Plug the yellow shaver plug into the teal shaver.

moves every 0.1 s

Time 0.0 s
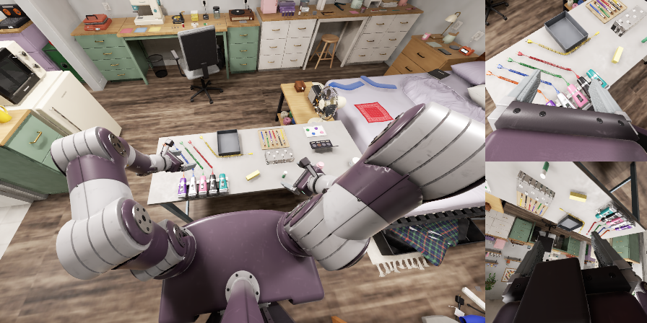C559 R544648325468574559437530428094e549539278 L428667356534573559579512439094e424565292

R500499499 L500499499
R500502499 L500502499
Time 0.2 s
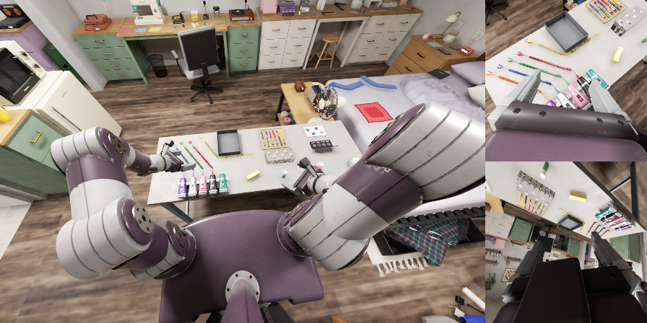C559 R544648325468574559437530428094e549539277 L428667356534573559579512439094e424565292

R500509500e500509500 L500508500e500509500
R500516500e500517500 L500516500e500517500
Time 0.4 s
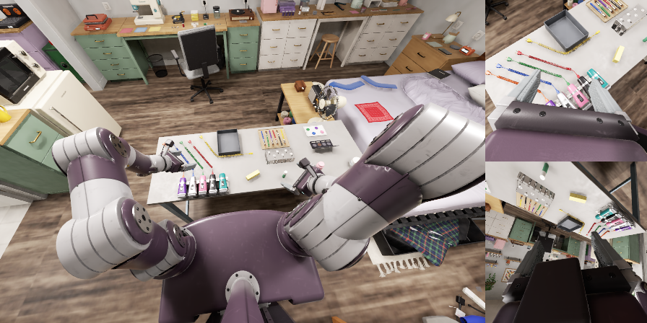C559 R544649325468574559437530428094e550538278 L427668356535573559579512439094e424564292

R500523499e502522502 L501523499e500523501
R500525499e504524503 L500525499e499525502
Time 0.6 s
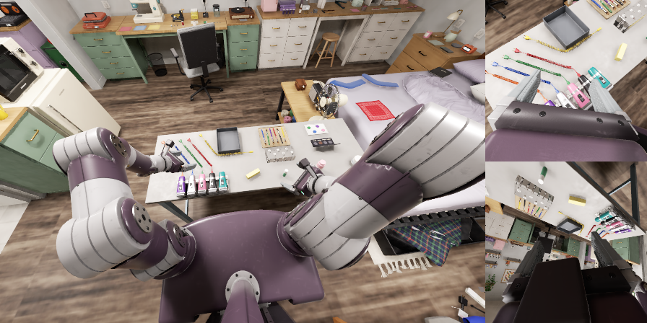C559 R544649325468574559437530428094e550538278 L428668356535573559579512439094e424565292

R500524500e501524501 L500524500e499524501
R500522500e499523499 L500522500e500522500
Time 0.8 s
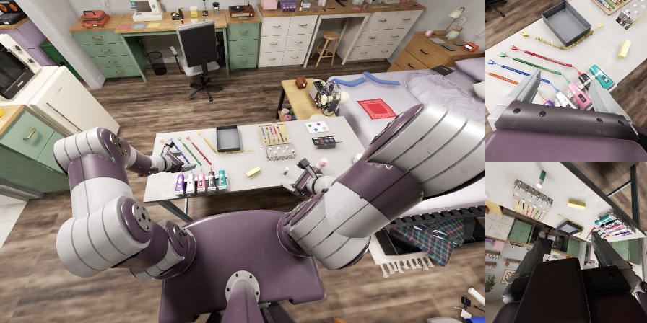C559 R544649325468574559437529428094e551538279 L427669356535573559579512439094e424565293

R500521499e499522499 L500521499e501522499
R501517499e497519497 L500517499e501519498
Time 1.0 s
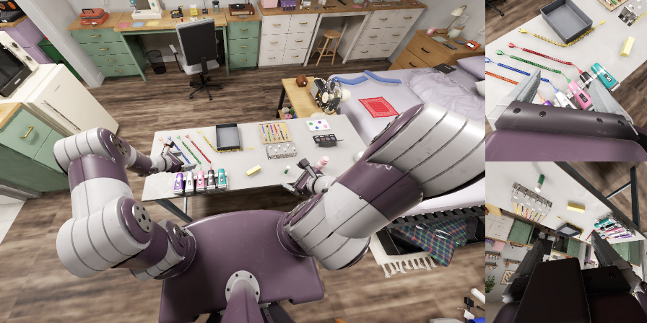C559 R544649325468574559437529428094e551539279 L428669356535573559579512439094e424565293

R501510499e495513496 L500510499e501512498
hold
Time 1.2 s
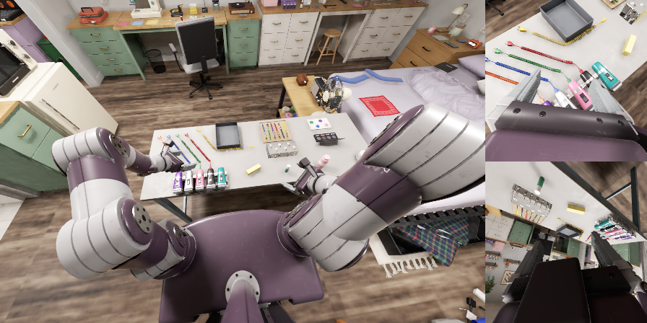C559 R545648325468574559437530428094e549539277 L427668356534573559579512439094e424566292

hold
hold
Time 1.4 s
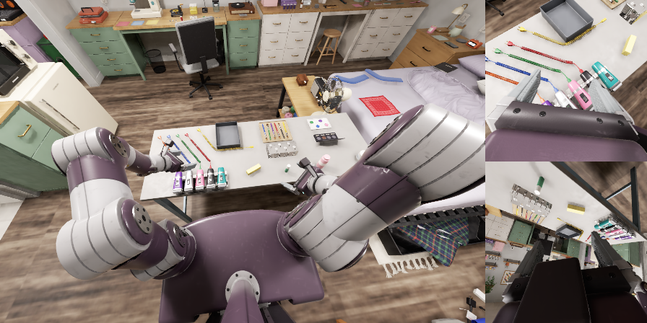C559 R545648325468574559437530428094e549539277 L427667356534573559579512439094e424565292

hold
hold
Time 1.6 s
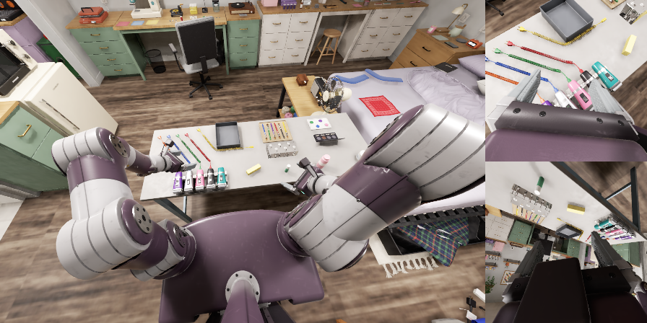C559 R545648325468574559437530428094e549539277 L427668356534573559579512439094e424566292

R497501504502495498500
R493502510504489495500
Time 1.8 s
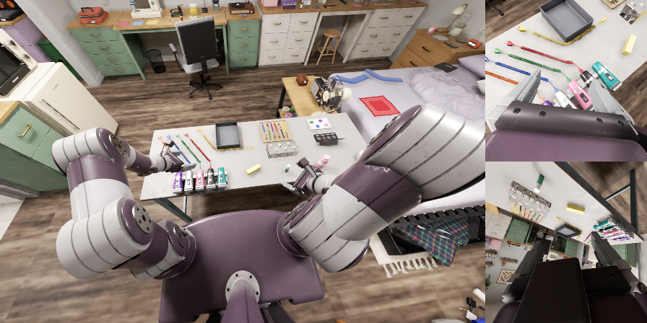C559 R544649327466574559441532426094e550540278 L427668356534573559579512439094e424566292

R490502517505483492500e503504513
R488503521507478490500e505505518
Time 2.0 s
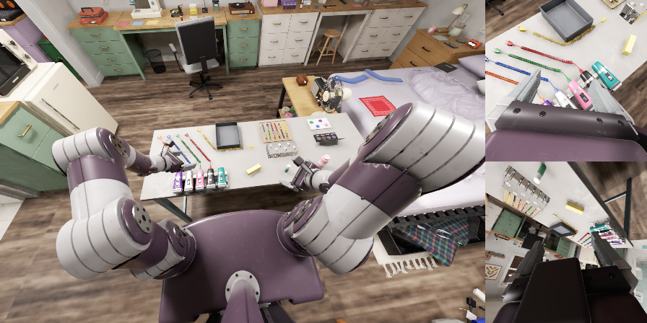C559 R542649329464574557450537421094e550541281 L427668356534573559579512439094e424566292

R486504526509474488500e507507524
R484505529511471487500e506509528
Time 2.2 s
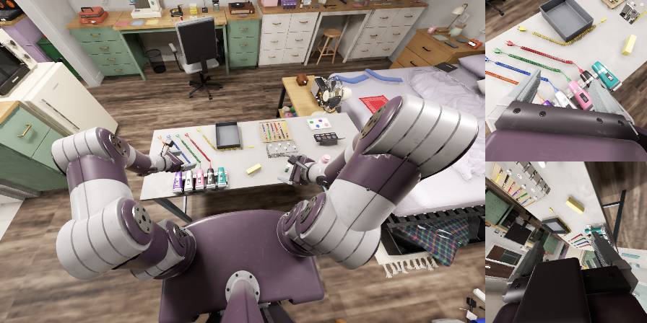C559 R539650335460573555470545416094e551542286 L427667356534573559579512440094e424565292

R483506530512470487500e503510529
R483507530512470487500
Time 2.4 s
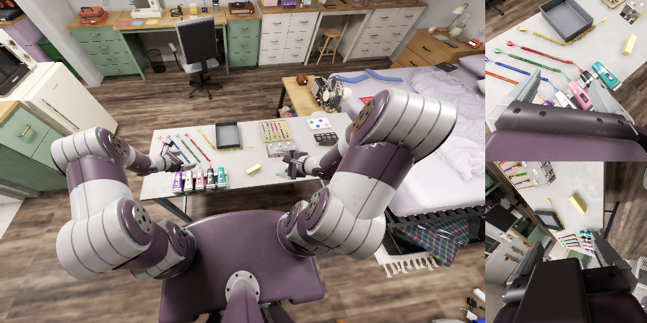C559 R534652343454573550500556417094e552543292 L427667355534573559579512440094e424565292

R483507530512470487500
R484508530512470487500
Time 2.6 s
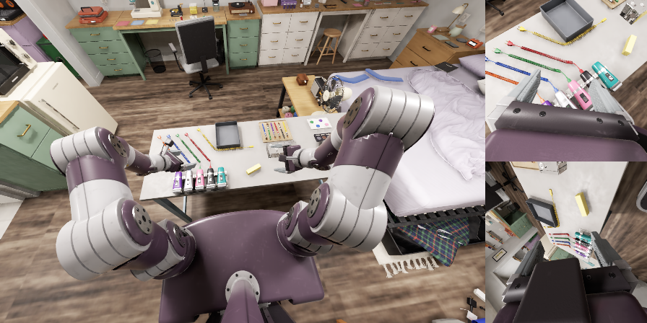C559 R530654350450574545523562425094e551546298 L427667356534573559579512440094e424565292

R484510530513469488500
R484510530513470489500
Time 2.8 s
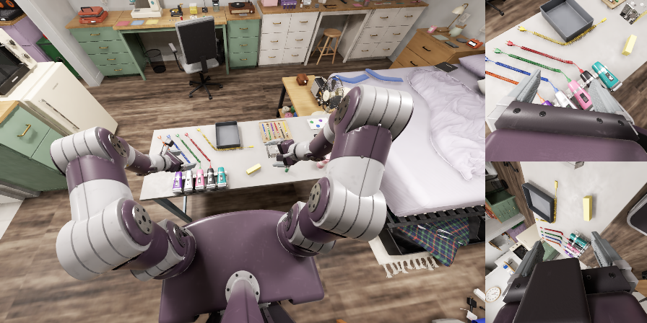C559 R526656356446574540545566439094e551549304 L427667356534573559579512440094e425565292

R485511530513470489500
R485512529513470489500
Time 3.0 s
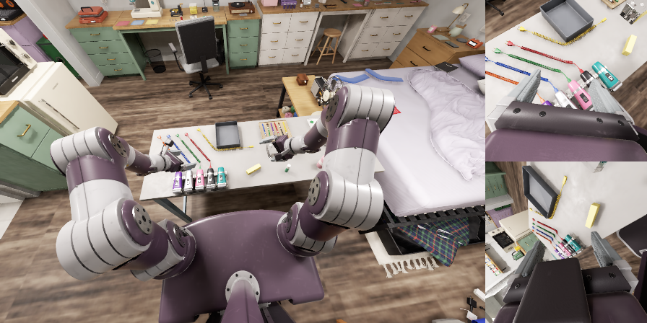C559 R524658361444575536558566453094e550553310 L427667355534573559579512440094e424565292

R486512529513470489500
R486513529514470489500
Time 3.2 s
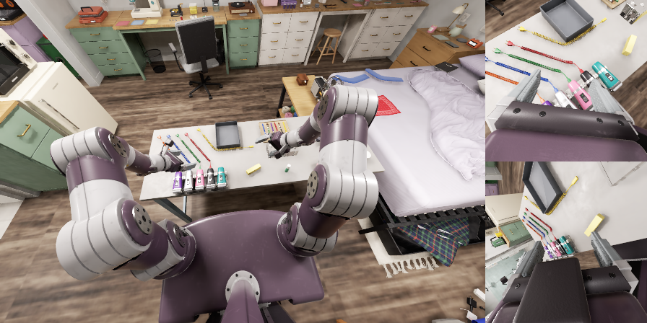C559 R520662369442576528574564480094e548557316 L427667355534573559579512440094e424565291

R487514528514470490500
R488515527514469490500
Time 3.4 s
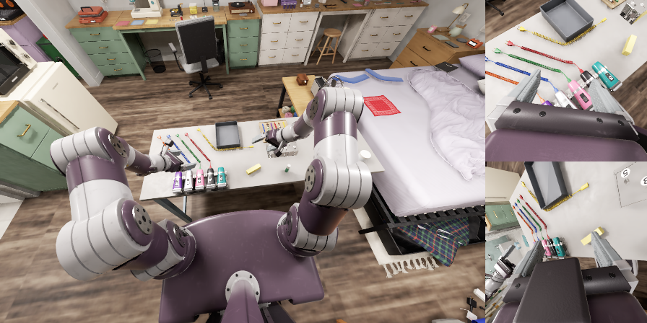C559 R517665374442577524579561498094e547562322 L427667355534573559579512440094e425565291

R489516527514469490500
R489516526514470491490
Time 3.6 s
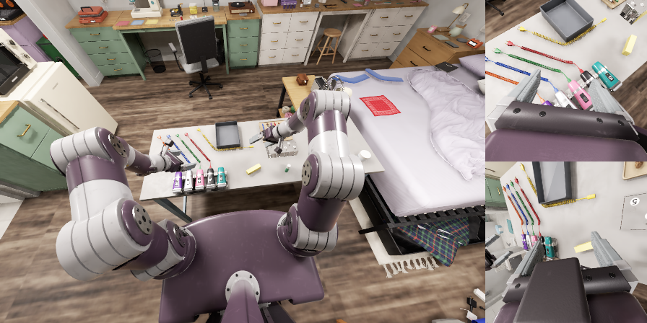C559 R514669381442580517580552529094e545567327 L427667355534573559579512440094e425565291

R490517525514470491500
R491518524514469491490
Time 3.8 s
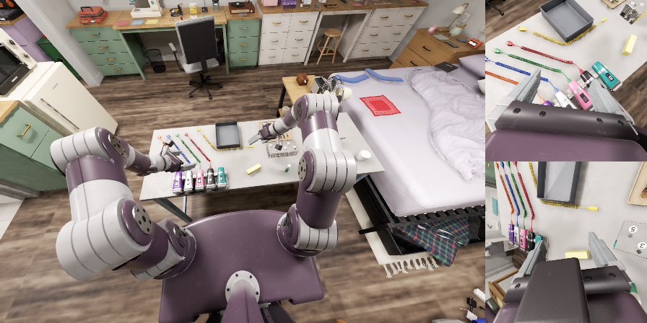C559 R512673386444582511574543552075e543573332 L427667355534573559579512440094e425565291

R492519523514469492500
R493519522514470492490
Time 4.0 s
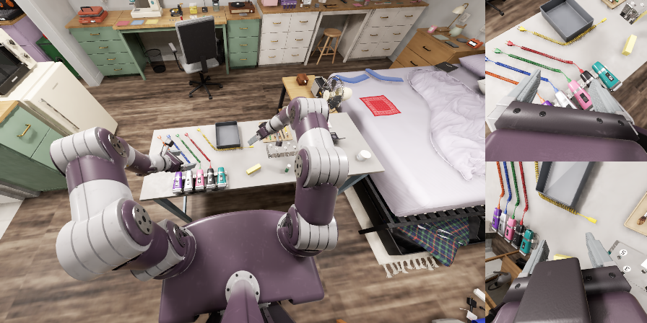C559 R510678391446584507561534571065e541579336 L428667355534573559579512440094e425565291

R494520521514470492500
R494520519514469492491
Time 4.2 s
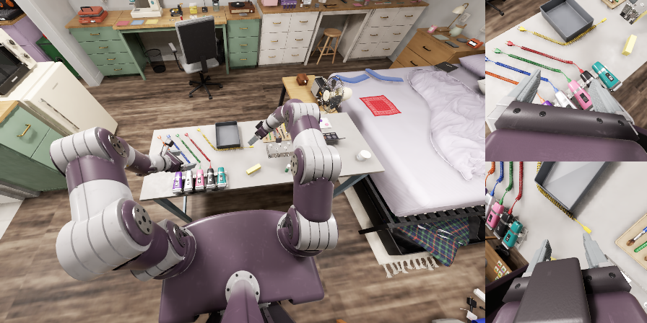C559 R508681394449586504549526583065e539586340 L427667355534573559579512440094e425565291

R496521517514469492500
R497521516513469492490
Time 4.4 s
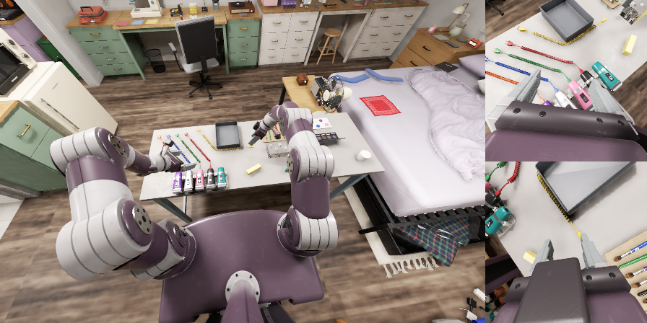C559 R507687399454589500523512596046e537593342 L428667355534573559579512440094e425565291

R499520513512471493500
R500518510511474494490
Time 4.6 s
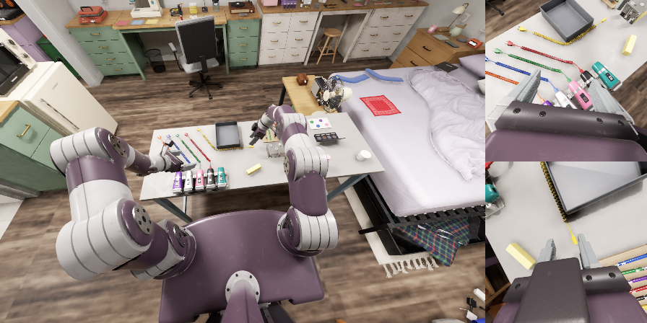C559 R507691402458591497502504600036e536600344 L428667355534573559579512440094e425565291

R500514507509480495500e495519506
R501511504507485497500e496511505
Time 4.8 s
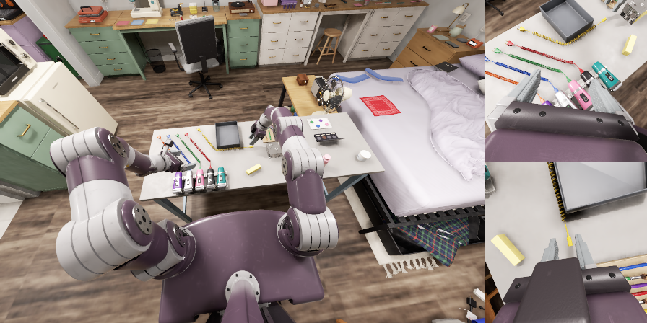C559 R507694403461592497491499600036e534605345 L428667355534573559579512440094e425565291

R501507502505492498500
R501504500
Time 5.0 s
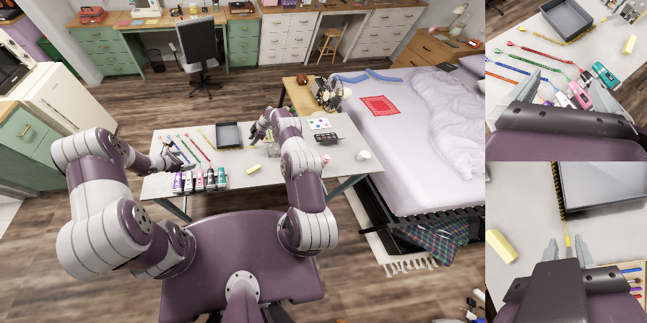C559 R507696404462593498484496599036e534606346 L428667355534573559579512439094e425565291

R500501499
R500500499500500500491
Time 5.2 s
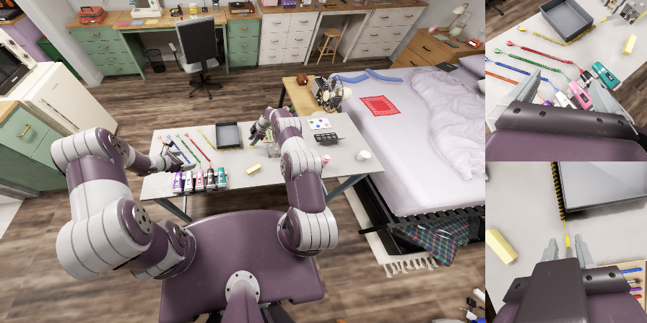C559 R507696404463593498484496599036e534606346 L428667355534573559579512439094e425565291

hold
hold
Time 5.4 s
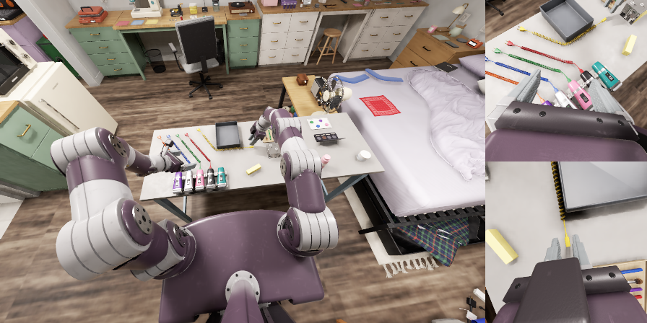C559 R507697404463593498484496599027e534607346 L428667355534573559579512439094e425565291

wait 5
R501499498
hold
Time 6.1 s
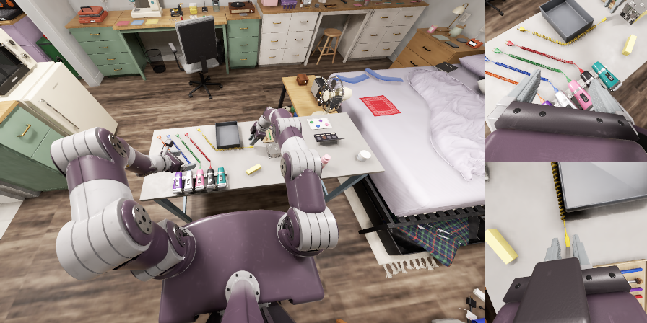C559 R507697404463593498484496599027e534606346 L428667355535573559579512439094e425565291

hold
hold
R498507499500500500494
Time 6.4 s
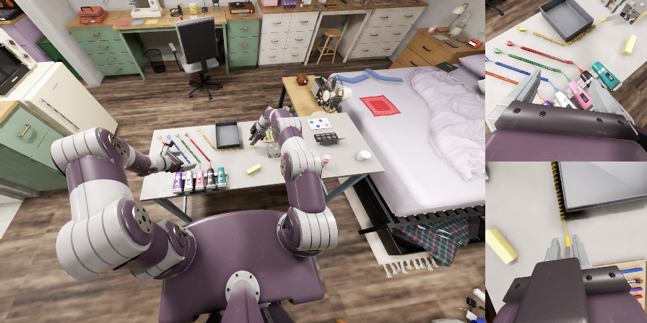C559 R507697404463593498484496599027e534606346 L428667355534573559579512439094e425565291

R496515498501500500500
R496519498
